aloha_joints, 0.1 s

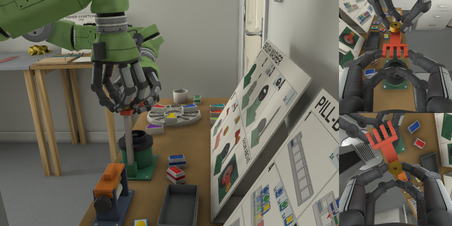R joints -20 -35 88 56 53 -139 96, 422 -76 981, 0 0 -100, 92 -39 0, 21, tips 18 -19 146, 18 18 146, -18 6 142, -18 -7 142. L joints 7 -31 72 45 98 -115 30, 428 20 947, -1 -87 -49, -100 1 -1, 43, tips 19 28 147, 18 -31 147, -18 -7 140, -18 6 140. Torso joints 794. Base. Camera 611 -721 1197, -13 93 -34, 99 12 -5
[0.115, -0.547, 1.255, 0.784, 1.709, -2.006, 0.525, 0.34, 0.019, 0.028, 0.147, 0.018, -0.031, 0.147, -0.018, -0.007, 0.140, -0.018, 0.006, 0.140, -0.344, -0.610, 1.533, 0.973, 0.924, -2.423, 1.667, 0.17, 0.018, -0.019, 0.146, 0.018, 0.018, 0.146, -0.018, 0.006, 0.142, -0.018, -0.007, 0.142, 0.794, 0.000, 0.000, 0.000]

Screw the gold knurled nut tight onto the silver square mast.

[0.113, -0.546, 1.254, 0.784, 1.707, -2.003, 0.525, 0.22, 0.018, 0.008, 0.141, 0.017, -0.001, 0.137, -0.018, -0.004, 0.139, -0.018, 0.004, 0.139, -0.369, -0.634, 1.545, 0.982, 0.922, -2.422, 2.204, 0.05, 0.018, -0.008, 0.143, 0.018, 0.002, 0.140, -0.018, 0.003, 0.141, -0.018, -0.004, 0.141, 0.793, 0.000, 0.000, 0.000]
